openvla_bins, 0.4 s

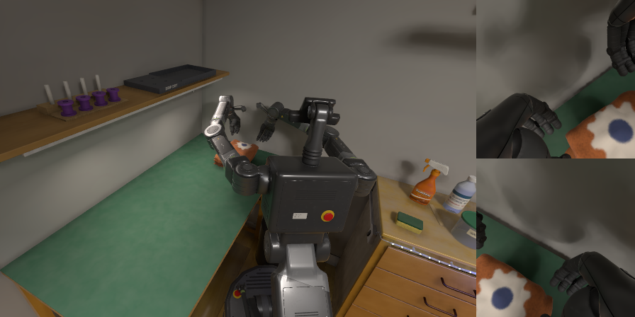R 126 -121 1446, -49 84 23, 27 -11 96, 40, tips 15 19 124, 21 74 126, 4 74 125, -12 75 122, -27 77 109. L -23 -163 1483, -9 93 37, -44 29 -85, 36, tips 15 -21 125, 21 -72 126, 4 -72 125, -13 -73 121, -27 -75 109. Base. Camera 776, 8 -85 -52

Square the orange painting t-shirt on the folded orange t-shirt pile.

128 128 128 128 128 128 106 128 128 128 128 128 128 128 128 128 128 128 128 128 128 128 144 131 132 122 139 142 96 128 128 128 128 128 128 128 128 128 128 128 128 128 128 128 128 128 128
